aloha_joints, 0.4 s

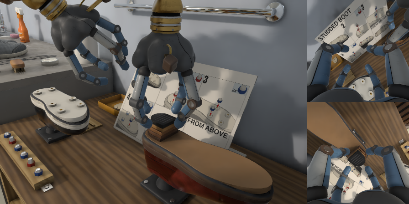R joints -52 60 91 98 121 93 48, 673 -230 200, 1 1 -100, 7 100 1, 75, tips 0 -47 178, 46 0 178, 0 48 178, -47 0 178. L joints 36 66 -104 114 -155 67 -4, 706 -33 272, 61 -27 -74, -15 -96 23, 80, tips 0 50 179, 49 0 179, 0 -50 179, -50 0 179. Torso joints 493. Camera 284 -515 434, 72 58 -39, 63 -77 2
[0.623, 1.155, -1.817, 1.988, -2.714, 1.176, -0.062, 0.41, 0.000, 0.050, 0.179, 0.049, 0.000, 0.179, 0.000, -0.050, 0.179, -0.050, 0.000, 0.179, -0.908, 1.046, 1.595, 1.715, 2.110, 1.618, 0.838, 0.38, 0.000, -0.047, 0.178, 0.046, 0.000, 0.178, 0.000, 0.048, 0.178, -0.047, 0.000, 0.178, 0.493]

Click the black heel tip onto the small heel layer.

[0.622, 1.153, -1.818, 1.987, -2.716, 1.177, -0.062, 0.41, 0.000, 0.050, 0.179, 0.050, 0.000, 0.178, 0.000, -0.050, 0.179, -0.050, 0.000, 0.179, -0.960, 1.034, 1.578, 1.922, 2.180, 1.603, 0.735, 0.40, 0.000, -0.048, 0.178, 0.048, 0.000, 0.179, 0.000, 0.050, 0.178, -0.048, 0.000, 0.178, 0.494]
